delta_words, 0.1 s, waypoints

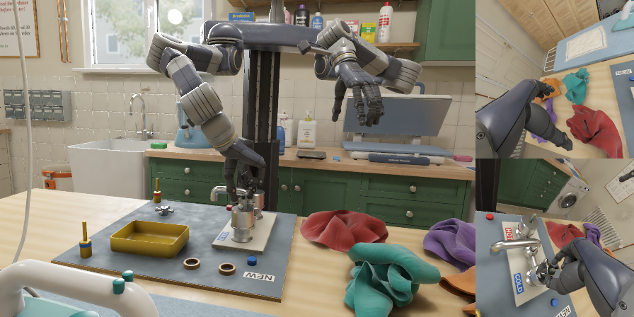R 17 221 733, 0 100 0, 86 0 51, 15, tips 16 26 125, 15 68 126, 6 44 74, -10 40 66, -21 39 59. L 266 42 783, 0 100 0, -28 0 96, 96, tips 15 12 123, 21 -106 124, 4 -106 125, -13 -107 122, -28 -104 102. Base. Camera 352, 0 18 98, 100 -3 0

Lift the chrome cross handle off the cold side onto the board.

R down 15 tipaway 0 close 15t499506500i500490499m500500500l500500499 L away 1 tipaway 0 B500500500
